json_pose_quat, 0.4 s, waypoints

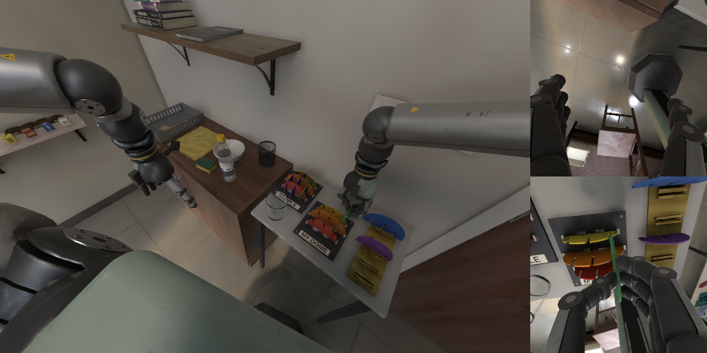R 534 -96 961, -10 -10 -99, -29 -95 12, 0, tips 0 -9 144, 23 6 146, 0 6 147, -23 6 146. L 297 406 1053, 0 0 -100, 0 -100 0, 126, tips 0 76 145, 23 -74 147, 0 -74 147, -23 -74 147. Base. Camera 127 35 1463, 62 27 -74, 41 -91 0
{"right": {"position": [0.534, -0.096, 0.961], "rotation": [0.057, 0.986, -0.151, -0.042], "gripper": 0.000, "thumb": [0.000, -0.009, 0.144], "index": [0.023, 0.006, 0.146], "middle": [0.000, 0.006, 0.147], "ring": [-0.023, 0.006, 0.146]}, "left": {"position": [0.297, 0.406, 1.053], "rotation": [0.001, 1.000, 0.000, -0.001], "gripper": 0.126, "thumb": [0.000, 0.076, 0.145], "index": [0.023, -0.074, 0.147], "middle": [0.000, -0.074, 0.147], "ring": [-0.023, -0.074, 0.147]}, "base": [0.000, 0.000, 0.000]}

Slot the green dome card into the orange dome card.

{"right": {"position": [0.536, -0.095, 0.955], "rotation": [0.057, 0.987, -0.143, -0.042], "thumb": [0.000, 0.013, 0.131], "index": [0.023, -0.006, 0.140], "middle": [0.000, -0.007, 0.141], "ring": [-0.023, -0.005, 0.140]}}
